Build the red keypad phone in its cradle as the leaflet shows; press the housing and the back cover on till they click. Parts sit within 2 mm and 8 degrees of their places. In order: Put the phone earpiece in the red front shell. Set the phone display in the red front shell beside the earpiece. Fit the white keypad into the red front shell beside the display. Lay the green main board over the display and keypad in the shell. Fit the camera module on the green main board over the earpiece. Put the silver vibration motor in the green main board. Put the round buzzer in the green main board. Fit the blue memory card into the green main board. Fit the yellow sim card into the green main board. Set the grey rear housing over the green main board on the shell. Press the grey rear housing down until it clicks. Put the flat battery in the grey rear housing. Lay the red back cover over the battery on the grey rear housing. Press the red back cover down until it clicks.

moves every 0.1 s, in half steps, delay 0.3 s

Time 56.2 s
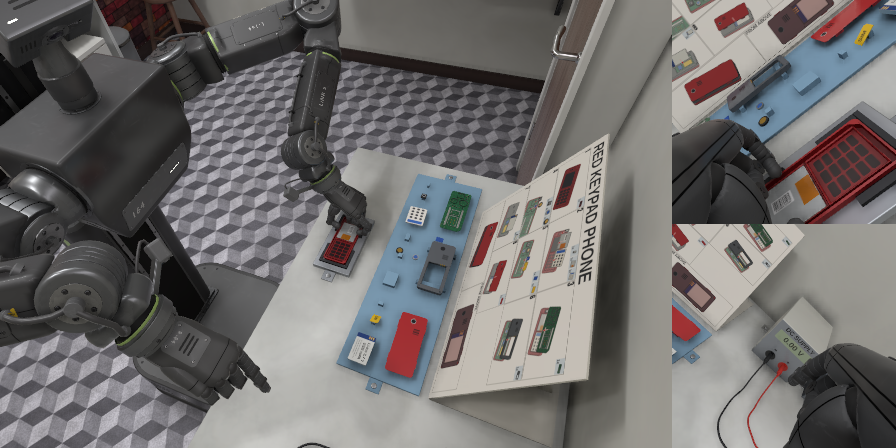C552 R457632296500600500593500463061t513489603i513589604m505537563r491534556l482533550e362583287 L492688390496599490408500540024t514486591i514436592m505464558r492466551l482467547e481613473

L499488503l500500501
L498484501l500500501
Lr500500501
hold
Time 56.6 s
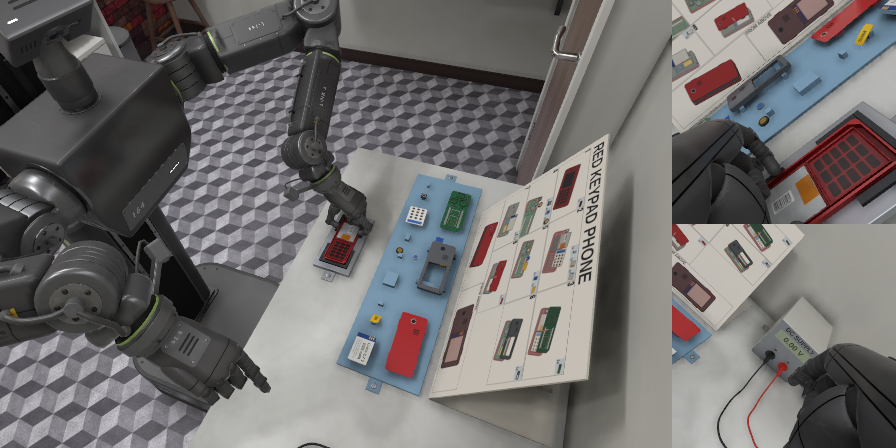C552 R457632296500600500593500463061t513489603i513589604m505537563r491534556l482533550e362583287 L492687390496599490408500540026t514488591i514434592m505464562r492466554l482467549e481613473

hold
hold
L509486504502516499500t499502500i499497499
L522474506504532498500t499505502i499495501
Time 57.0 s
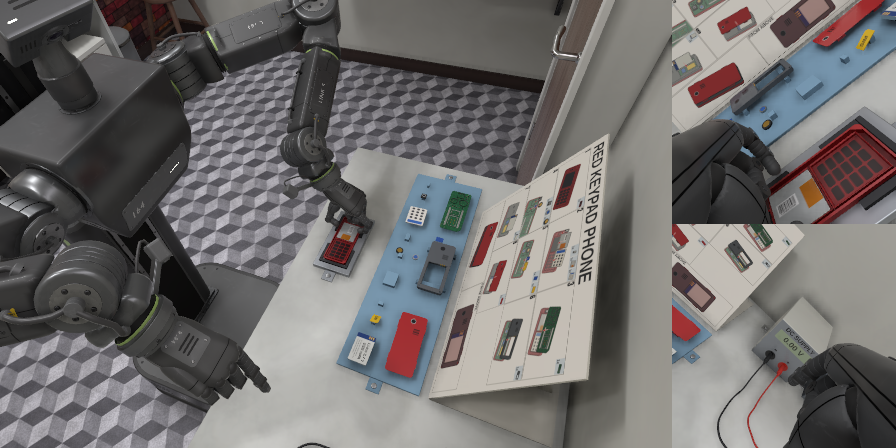C552 R457632296500600500593500463061t513489603i513589604m505537563r491534556l482533550e362583287 L492686390496599490408500540026t514488591i514434592m505464562r492466555l482467550e481612473

L542472511504554498500e481486544
L558478514504568498500e481496544
L569488518504578498500e484508543
L574492519503582496500e492520527
L576494518502582495500e499526514
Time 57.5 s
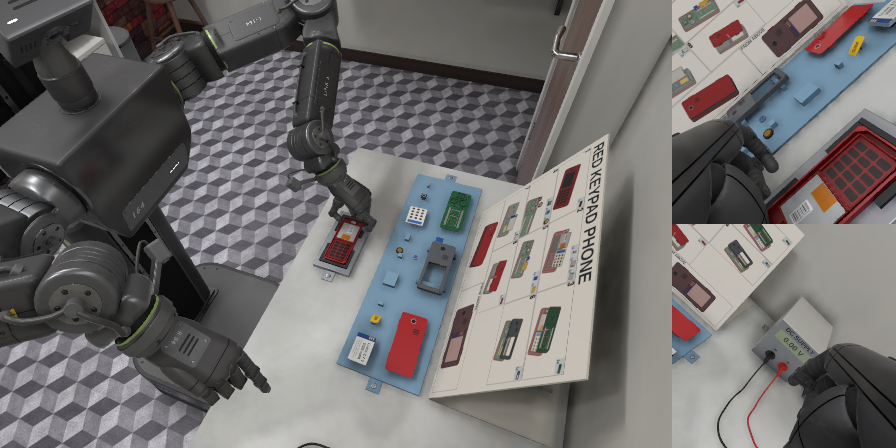C552 R457632296500600500593500463061t513489603i513589604m505537563r491534556l482533550e362583287 L495683390495600492415500552032t513492592i513430593m505464562r492466555l482467550e479610476

L577496517501584493500e506534499
L577496516498584492500e510546490
L575498516498584492500e519556472
L572502516496584493500e521556459
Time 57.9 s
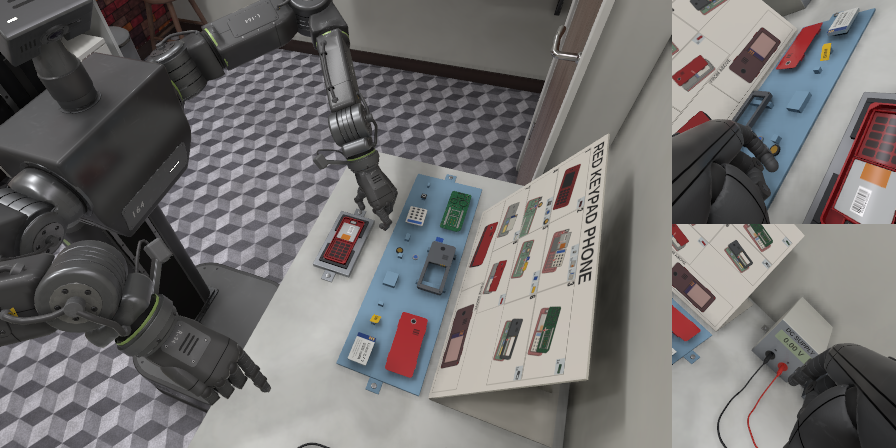C552 R457632296500600500593500463061t513489603i513589604m505537563r491534556l482533550e362583286 L506682394493600498445498583033t513492593i513429593m505464562r492466555l482467550e478612482

L568506516496586493500
L560516515494584494500
L550526512495578496500
L532524508497556495500
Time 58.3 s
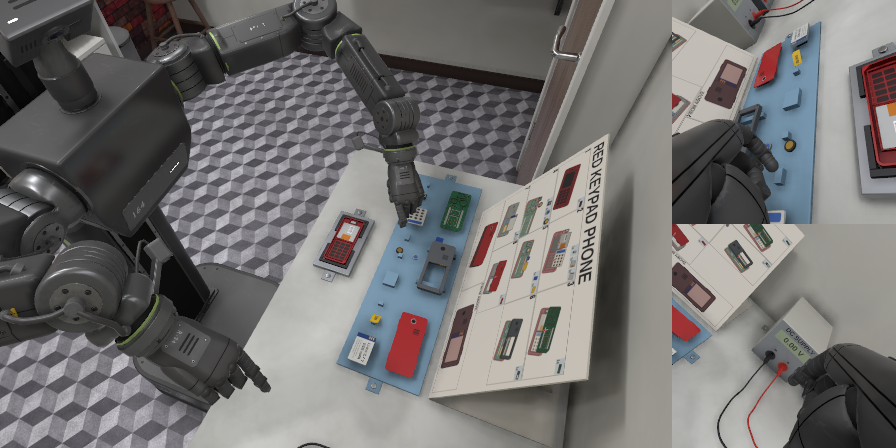C552 R457632296500600500593500463061t513489603i513589604m505537563r491534556l482533550e361583287 L518682396496600501481498598033t513492593i513429593m505464562r492466555l482467550e480619479

L516514505498532496500
hold
hold
hold
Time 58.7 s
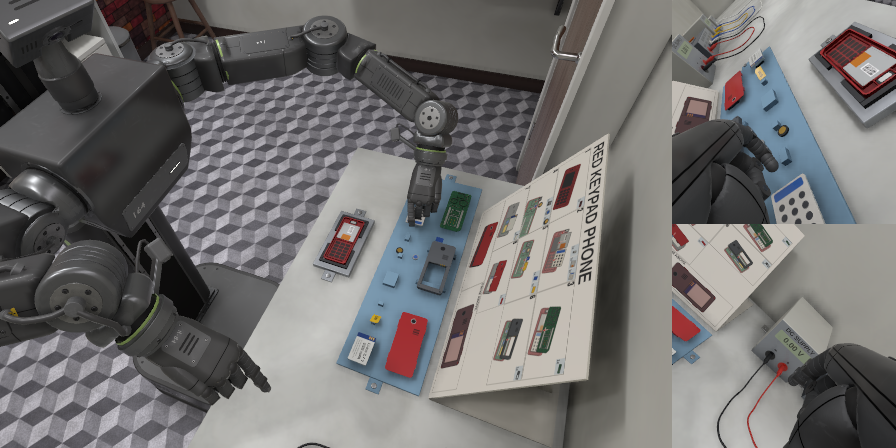C552 R457632296500600500593500463061t513489603i513589604m505537563r491534556l482533550e361583287 L528685398499600500529500596033t513492593i513429593m505464562r492466555l482467550e484628467

hold
L500506500
L500510500
L498514501
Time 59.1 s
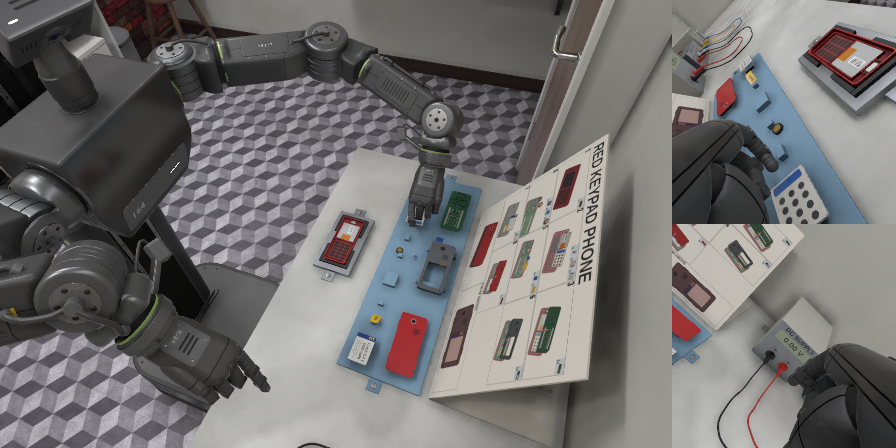C552 R457632296500600500593500463061t513489603i513589604m505537563r491534556l482533550e361584287 L529686399500600500535500594033t513492593i513429593m505464562r492466555l482467550e484628466

L498514501
L498510501
L498506501
hold
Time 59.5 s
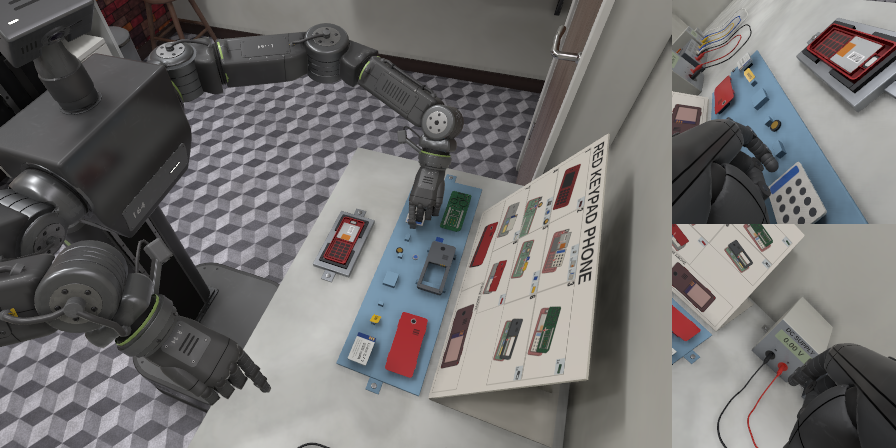C552 R457632296500600500593500463061t513489603i513589604m505537563r491534556l482533550e361583287 L529687398500600500535500594033t513492593i513429593m505464562r492466555l482467550e484629465

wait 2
Lt500497498i500503498
Lt501495498i501505499
Lt501495498
Lt501496499i501505500
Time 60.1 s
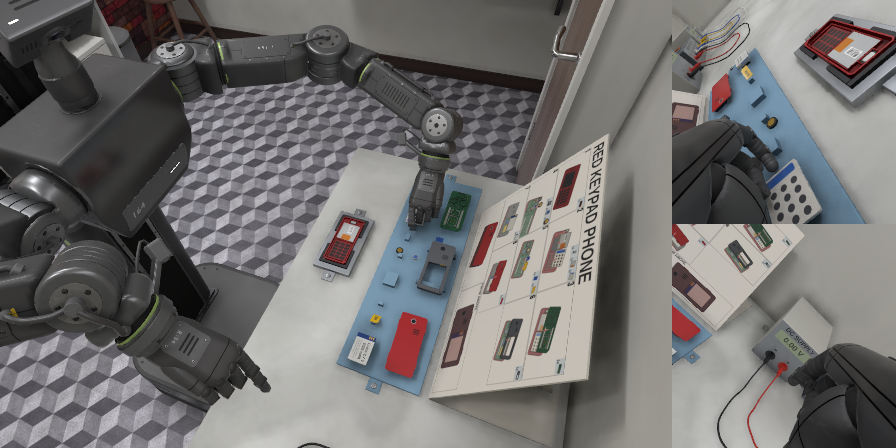C552 R457632296500600500593500463061t513489603i513589604m505537563r491534556l482533550e361583287 L529689398500600500535500594033t513492593i513429593m505464562r492466555l482467550e484630465

Lt500498500i500501500
Lt500498500i500503499m500500499r500500499l501500499
Li500502499m500500498r500500498l501500498
Lt500497499i500503499m500500497r500500497
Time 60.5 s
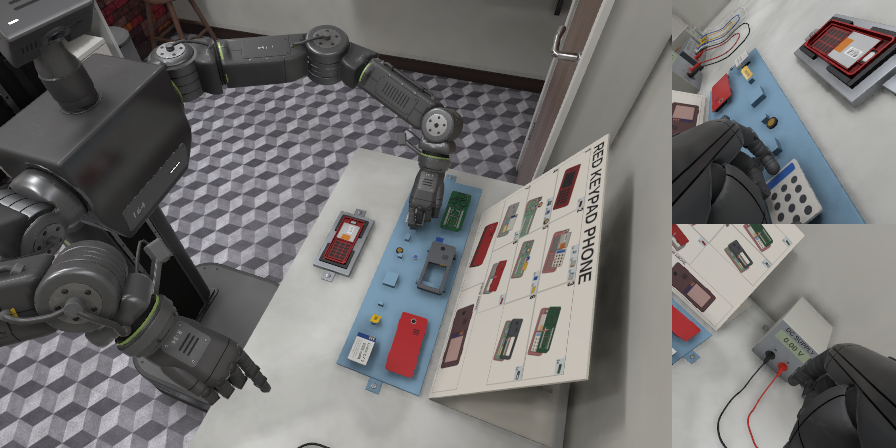C552 R457632296500600500593500463061t513489603i513589604m505537563r491534556l482533550e361583287 L529689398500600500535500594026t514488590i514434592m505464562r492466555l482467550e484630465

Lt500497500l500500498
Lm500500498r500500498
Lr500499498l500499499
hold
hold
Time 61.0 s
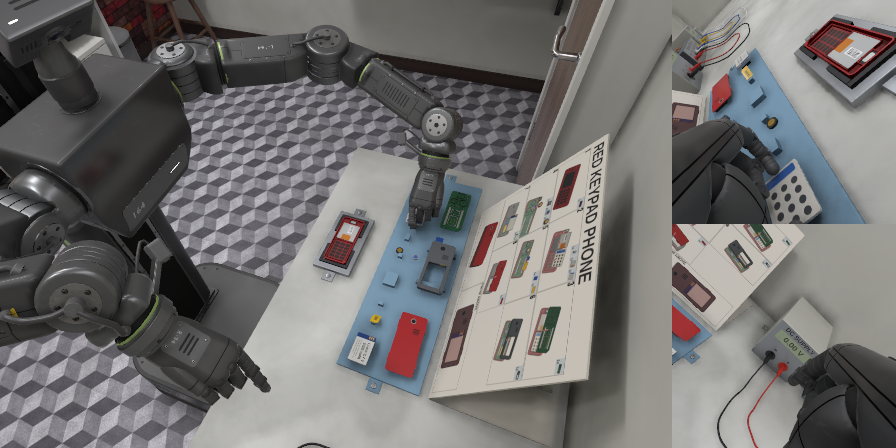C552 R457632296500600500593500463061t513489603i513589604m505537563r491534556l482533550e361583287 L529689398500600500535500594026t514487591i513434591m505464559r492466552l482467547e484630465

L496486502500492500500
L495472498500480500500
L484464495500456500500e491464546
L474468489501434502500
L463476486501418502500
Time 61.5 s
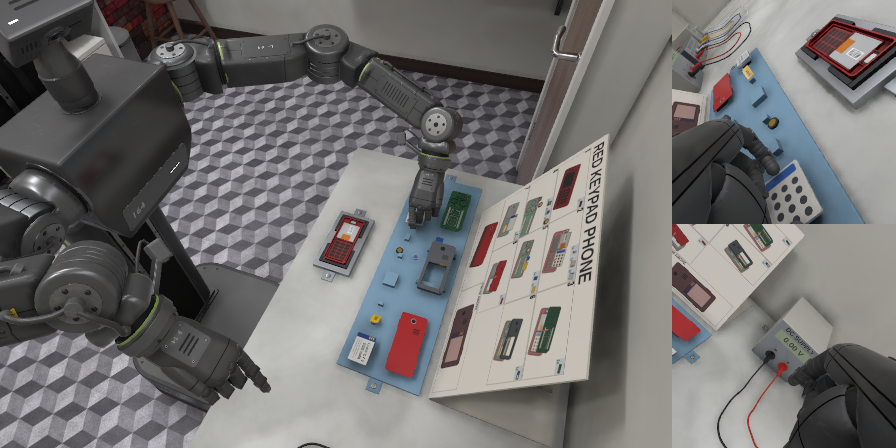C552 R457632296500600500593500463061t513489603i513589604m505537563r491534556l482533550e361583287 L529688398500600500533500594026t513487591i513434591m505464558r492465551l482466547e484630465

L457484484499412503500
L454488482497410504500e485434531
L451492481497410504500e488434516
L450494479496410505500e492442502
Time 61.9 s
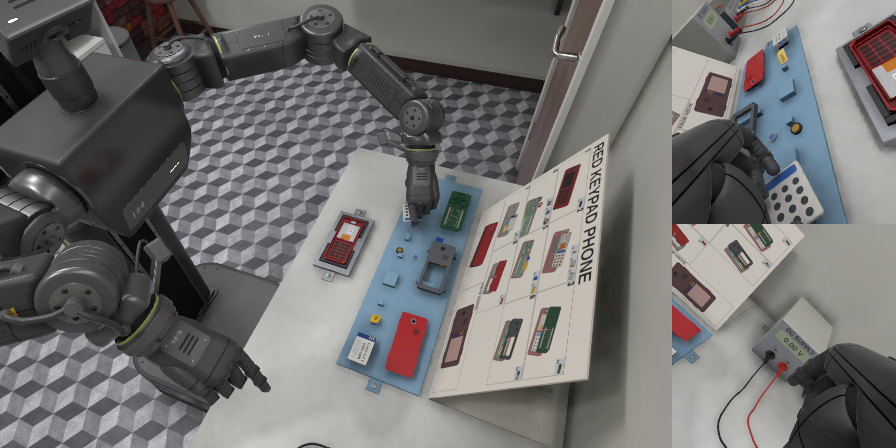C552 R457632296500600500593500463061t513489603i513589604m505537563r491534556l482533550e361583287 L526683397499600502498498600026t513487591i513434591m505464558r492465551l482466547e482623473

L450494479496410505500
L452494478495410503500
L455494479496408500500
L456494478495408498500
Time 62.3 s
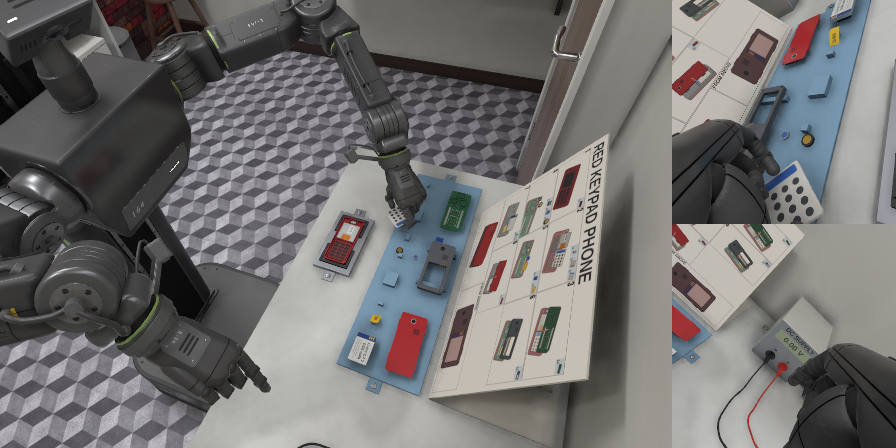C552 R457632296500600500593500463061t513489603i513589604m505537563r491534556l482533550e362583287 L518683394497600501451498587026t513487591i513434591m505464558r492465551l482466547e480613478

L456496478495408498500
L456496478495408498500e520500432
L455496479495408498500e519484413
L453498480497408499500e515464397
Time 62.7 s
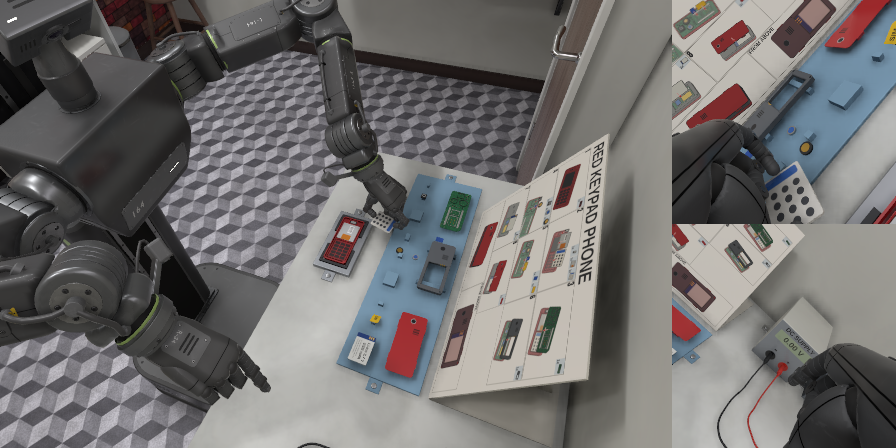C552 R457632296500600500593500463061t513489603i513589604m505537563r491534556l482533550e362583287 L511682390496600497415498553026t513487591i513434591m505464558r492465551l482466547e480611475

L453500480497408499500e506446381
L453500480497408499500e495436369
L454500482499408498500e483436359
L454500482499408498500e471438357
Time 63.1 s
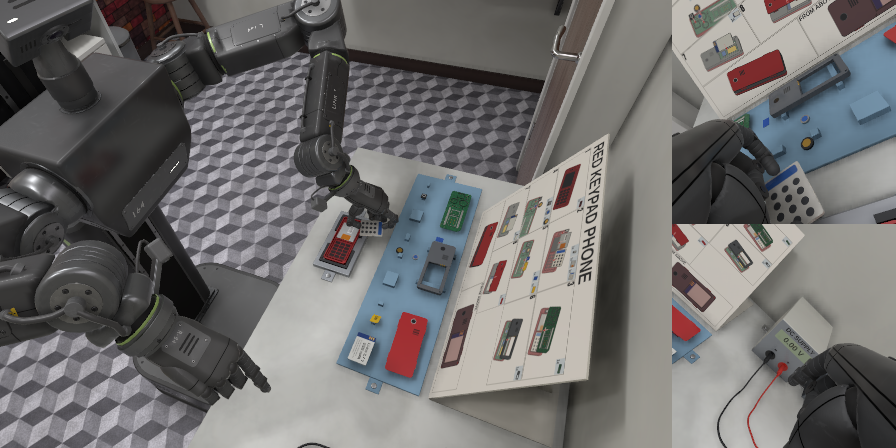C552 R457632296500600500593500463061t513489603i513589604m505537563r491534556l482533550e362583287 L504682387499600493400499505026t513487591i513434591m505464558r492465551l482466547e483610463

L452502483499408498500e460442363
L452504483499408498500e454454368
L454506482499408498500e451466379
L458512482498408496500e453482391
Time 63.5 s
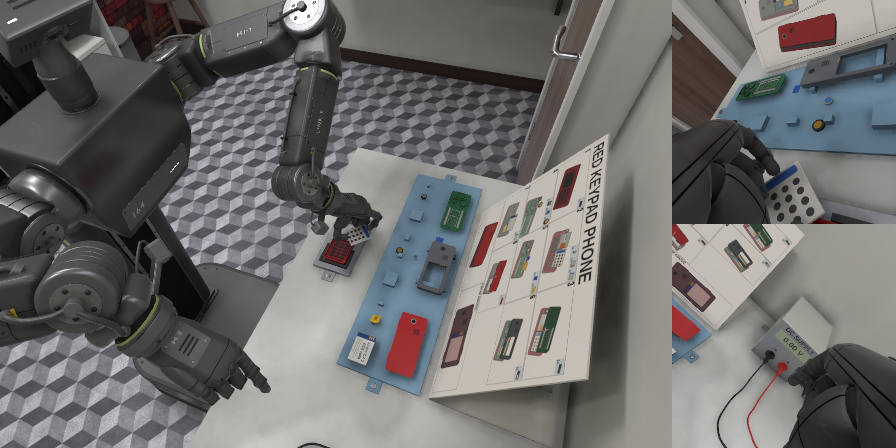C552 R457632296500600500593500463061t513489603i513589604m505537563r491534556l482533550e362583287 L496682383503600492410500456026t513487591i513434591m505464558r492465551l482466547e482600442

L465518485498414496500e448486399
L475516491499438498500e457490425
Le472492456
hold
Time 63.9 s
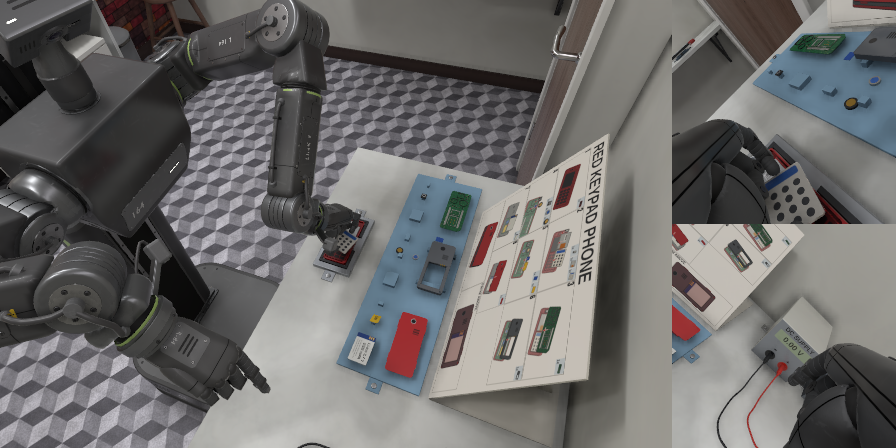C552 R457632296500600500593500463061t513489603i513589604m505537563r491534556l482533550e362583287 L490684380508600494438500422026t513487591i513434591m505464558r492465551l482466547e474593423

hold
hold
hold
L496506500496500493500e451470456
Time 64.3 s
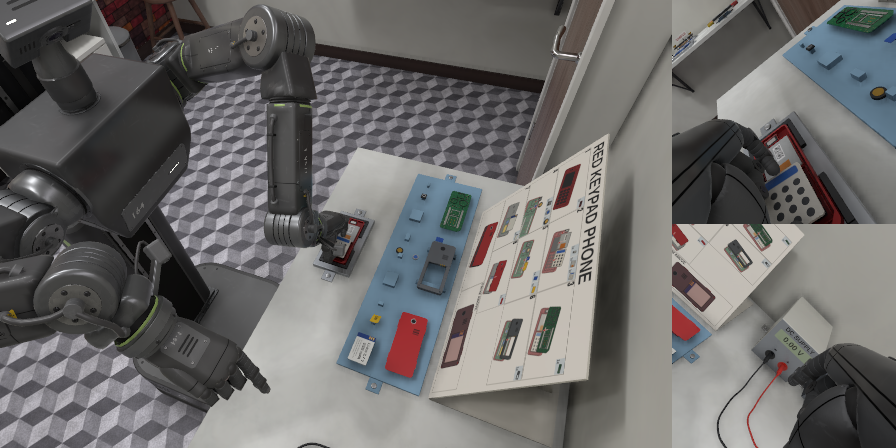C552 R457632296500600500593500463061t513489603i513589604m505537563r491534556l482533550e362583287 L487686379510599496461500408026t513487591i513434591m505464558r492465551l482466547e469592413

L498508501494500489500e431460439
L500506500494500489500e437464446
L503500501496500493500
hold
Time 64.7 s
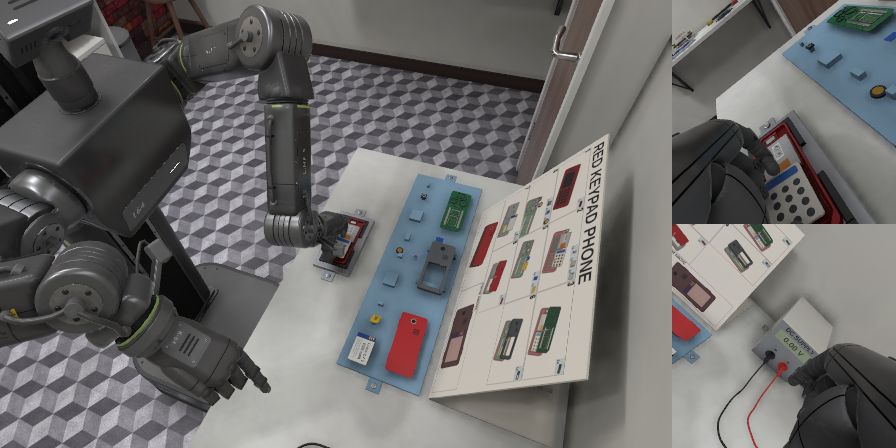C552 R457632296500600500593500463061t513489603i513589604m505537563r491534556l482533550e362583287 L487686379511599495461500408026t513487591i513434591m505464558r492465551l482466547e468591412

hold
Lt499497499m500500499l500500499
hold
hold
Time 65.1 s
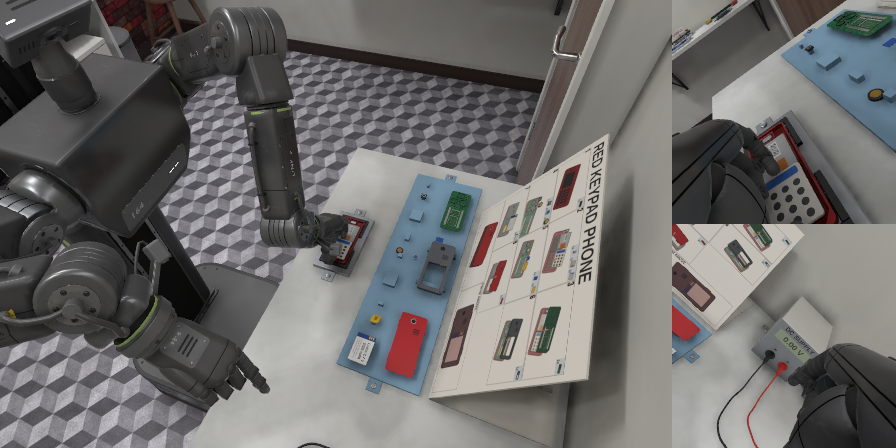C552 R457632296500600500593500463061t513489603i513589604m505537563r491534556l482533550e362583287 L488687379515599493461500408026t513487591i513434591m505464558r492465551l482466547e460586405

L498484501503500505500t500499500i500501500e516502517
L501474502506500515500t501500500i500501500m500500501l500500501e531508533
L504480503510500527500t500501500i500499500e553530544
L504496503515502535500t499502500i500498500e561552542
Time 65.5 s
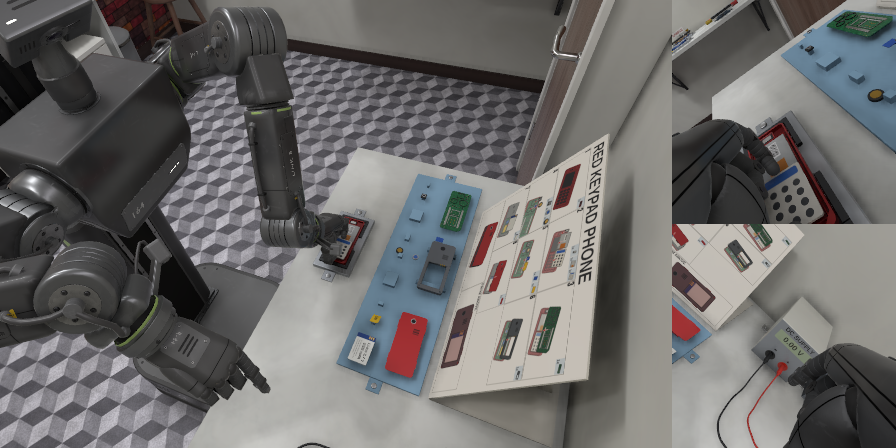C552 R457632296500600500593500463061t513489603i513589604m505537563r491534556l482533550e362583287 L487687379515599494461500408026t513487591i513434591m505464557r492465551l482466546e459586405

L502506504513502529500t500503501i500496500r500500501
Lt500503500m500500502r500500502l500500501
Lm500500503r500501503l500501502
L497500504m500500503
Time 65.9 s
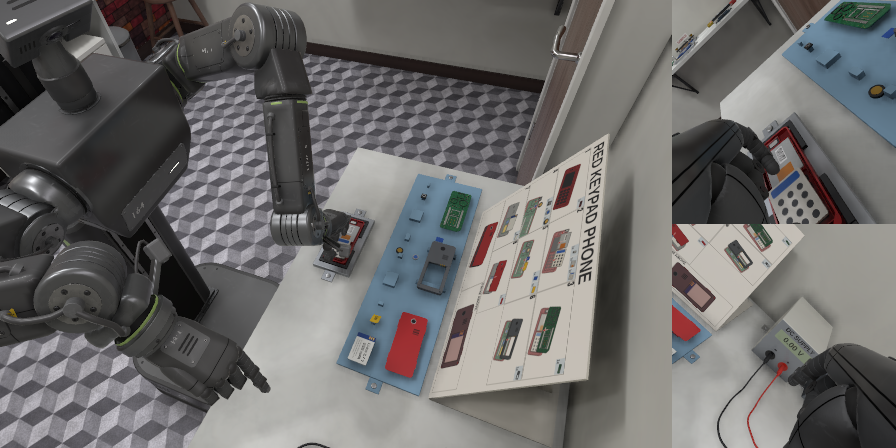C552 R457632296500600500593500463061t513489603i513589604m505537563r491534556l482533550e362583287 L487684379501600499460500408028t513489591i513433591m505464558r492465551l482466547e466589411

Lm500500502l501501502
Lr500500502
Lm500500501l500500501
hold
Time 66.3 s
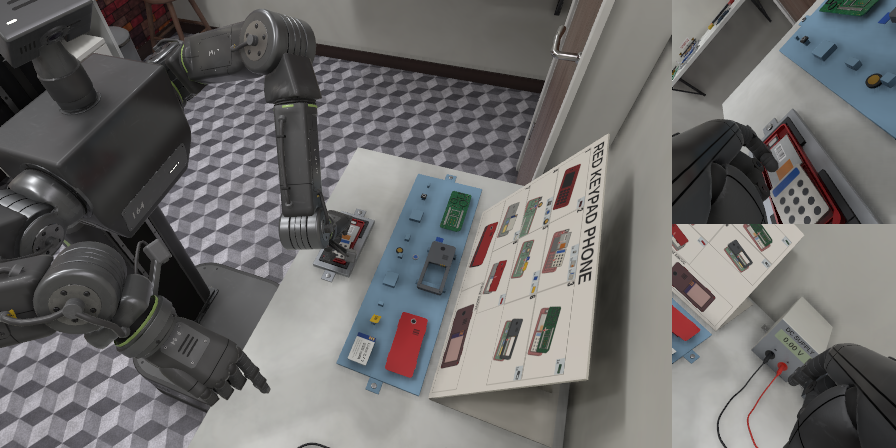C552 R457632296500600500593500463061t513489603i513589604m505537563r491534556l482533550e361583287 L487685379496600502460500408031t513491591i513430591m505464561r492466554l482467549e469593412

L499500503
hold
L500500504
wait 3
L499498503500526500500t500498500i500502500e513506516
L500498504498552501500t500497500i500503500m500500499r500500499
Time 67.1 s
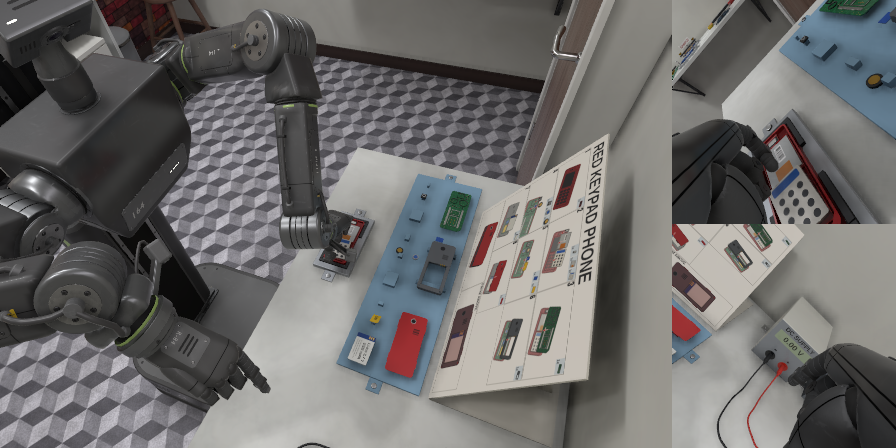C552 R457632296500600500593500463061t513489603i513589604m505537563r491534556l482533550e362583287 L488685379496600502460500408031t513491591i513430591m505464562r492466555l482467550e469593413

L500498504498574501500t500498500i500502500m500499500r499500500
L500498504498582501500t500497499i500503499
L500498504500584500500t500500499i500499500m500500501e510486535
L497500504500584500500t500501500i500499500
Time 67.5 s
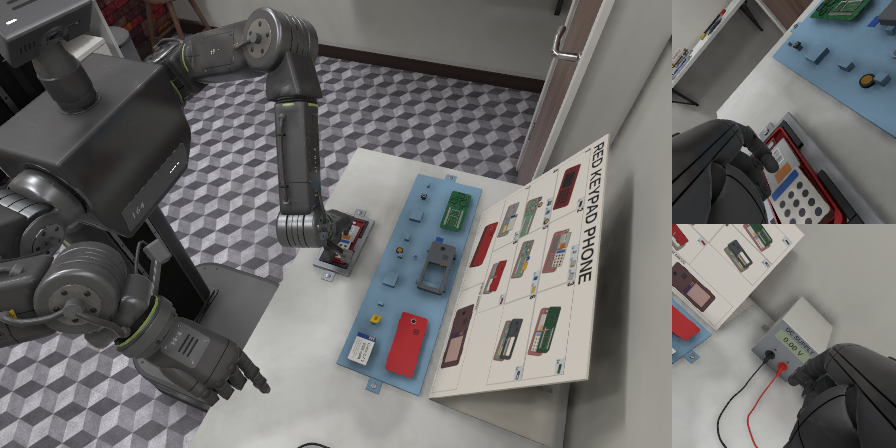C552 R457632296500600500593500463061t513489603i513589604m505537563r491534556l482533550e362583287 L488685379496600502450500413029t513490591i513432591m505464562r492466555l482467550e470593414

L500500504500586500500
L498498505498586501500e523496563
L498498505498586501500e536516580
L498498505498584501500
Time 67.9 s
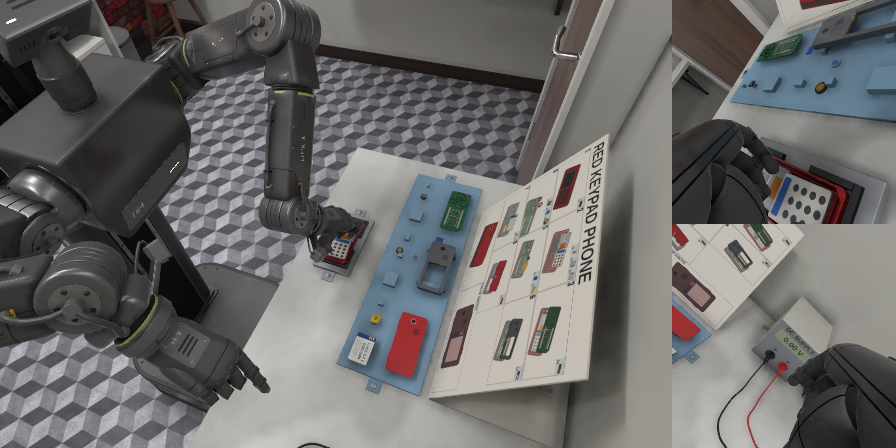C552 R457632296500600500593500463061t513489603i513589604m505537563r491534556l482533550e362583287 L488685380497600504417500444028t513488590i513433591m505463563r491466555l482467550e472590420

L500500504500584500500e532522585
L500500504500580500500e531532590
L499500503500558500500
hold
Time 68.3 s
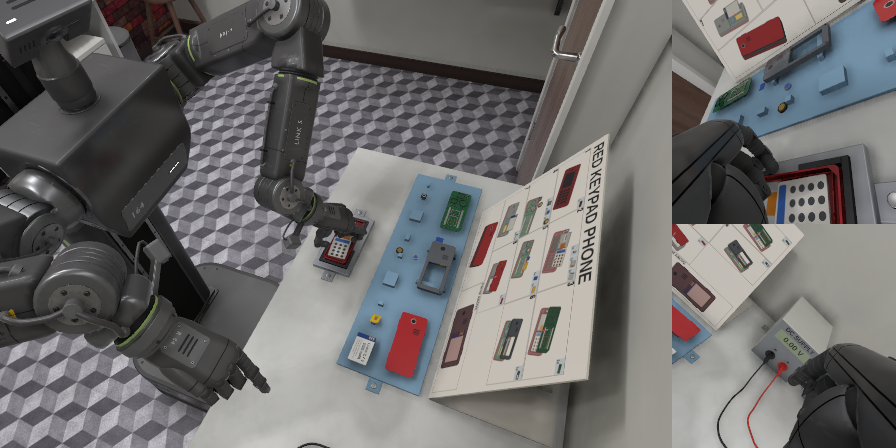C552 R457632296500600500593500463061t513489603i513589604m505537563r491534556l482533550e362583287 L488685380499600505401499489028t513489591i513432591m505463563r491466555l482467550e476590431

L499498503497514499500
hold
hold
L499500503500500500500
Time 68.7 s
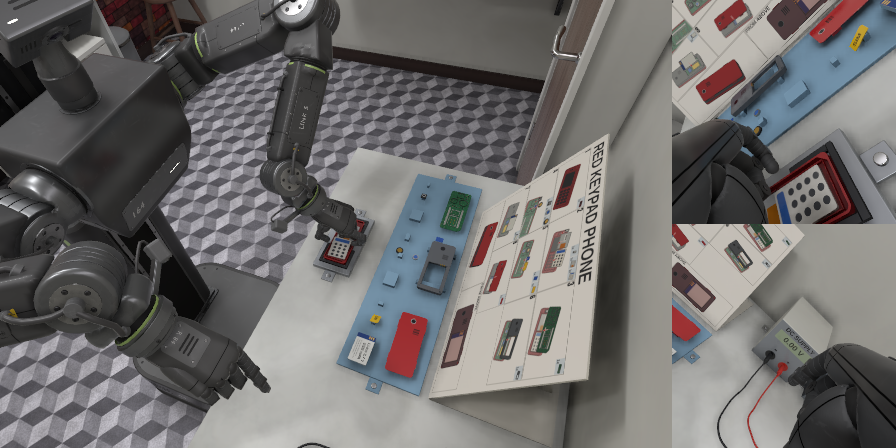C552 R457632296500600500593500463061t513489603i513589604m505537563r491534556l482533550e361583287 L488685381500600505403499525028t513489591i513432591m505463563r491466555l482467550e479594442

hold
L498500501498498501500t501494500i501505500e506510506
L495502498492500502500t501488500i501511500e509522513
L495504498489500501500t501489500i501512500e511524521
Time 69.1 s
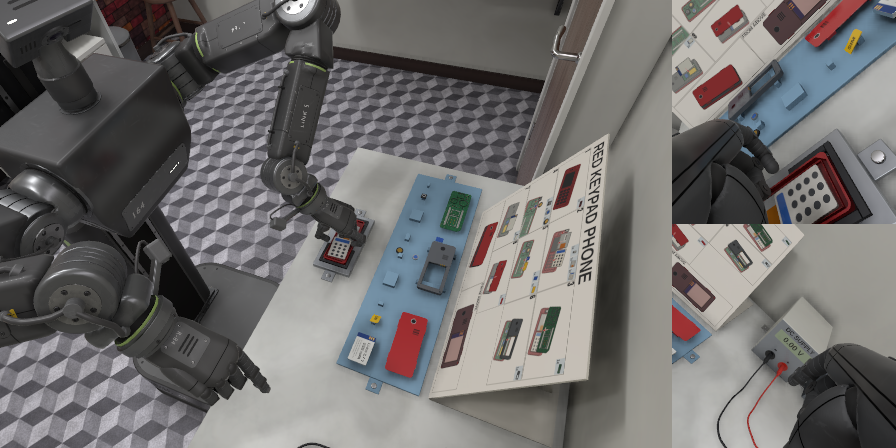C552 R457632296500600500593500463061t513489603i513589604m505537563r491534556l482533550e361583287 L488685381501600504404499527028t513489591i513432591m505463563r491466555l482467550e480594443

Lt501492500i500505500
L498502501i501505500
Lt501497499
Lt500506499m500500499
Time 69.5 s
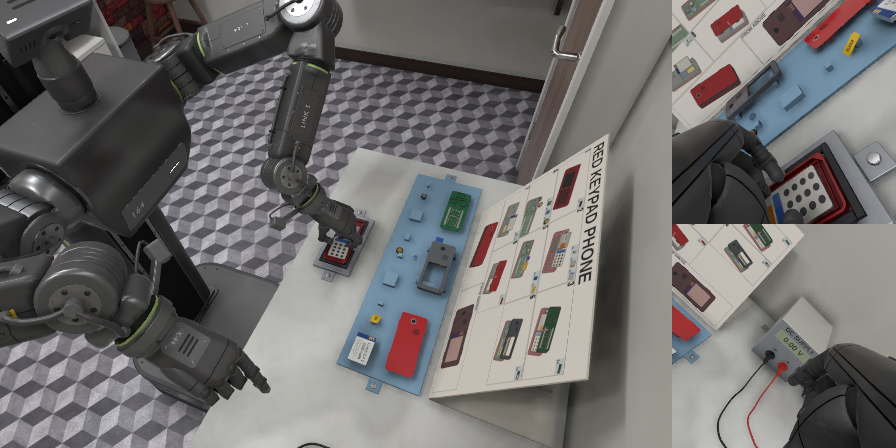C552 R457632296500600500593500463061t513489603i513589604m505537563r491534556l482533550e362583287 L488686380500600501404500527012t514478591i514443591m505463563r491466555l482467550e481596445

Lt500503500i500501500
Lt500500501
Lt500497499i500502499m500500499r500500499l501500499
Lt500499500i499500500m500500501r501500500l501500500
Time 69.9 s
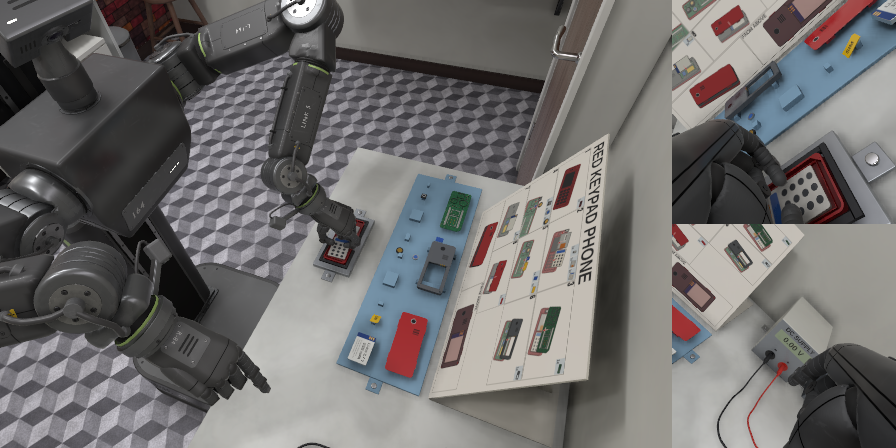C552 R457632296500600500593500463061t513489603i513589604m505537563r491534556l482533550e361583287 L488686380500600500404500527010t514478590i515446591m505464562r491466555l482467550e481598446

Lt500499500i500501500m500500501
Lt500498499i500502499m500500499r500500499l500500499
Lt500499500i500501500m500499500r499500500l500500501
Lt500499500i500499500m500500501r500500501l500500501
L498506501r500500501
L498512501
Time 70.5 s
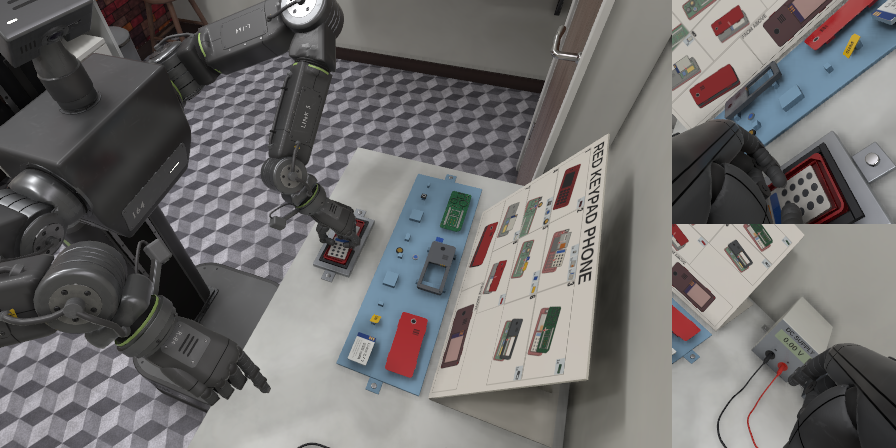C552 R457632296500600500593500463061t513489603i513589604m505537563r491534556l482533550e361583287 L488686380500600500404500527007t515475590i515448591m505464561r492466555l482467549e481598446

L498514501
L499512503
L498508501500502500500
L498504501500504500500
L499502498500506500500
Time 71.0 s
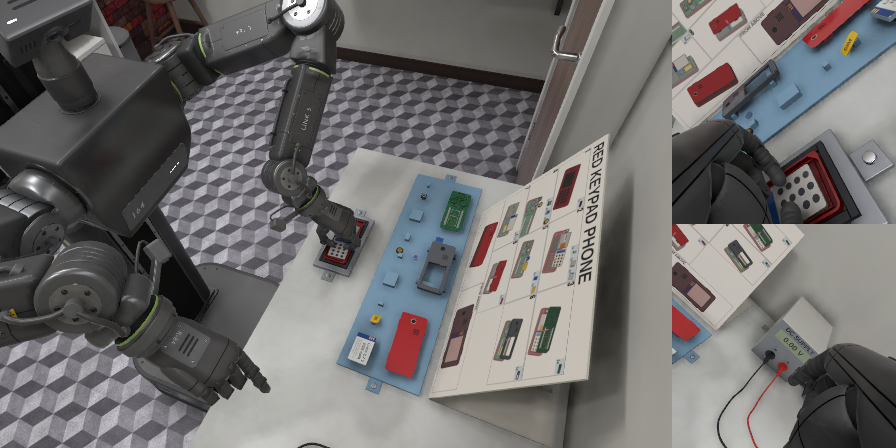C552 R457632296500600500593500463061t513489603i513589604m505537563r491534556l482533550e361583287 L488687380500600500404500527007t515475590i515447591m505464563r492466556l482467550e481599445

L499502498500506500500t500500501i500500501e506512511
L499502498500506500500e508518514
L499502498500506500500e509522516
L499502498500508500500
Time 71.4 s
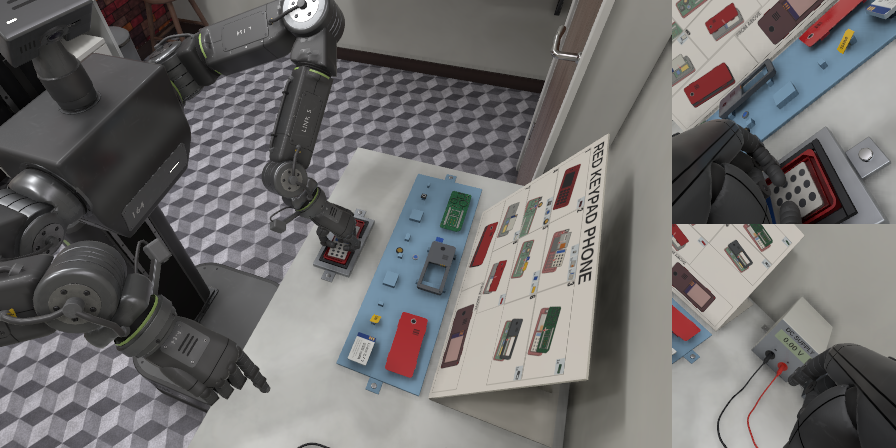C552 R457632296500600500593500463061t513489603i513589604m505537563r491534556l482533550e362583287 L488688380500600500404500528006t514474590i515447591m505464563r492466556l482467550e482599445

L499502498
L499502498500506500500i499499501
hold
L498494501t501501502
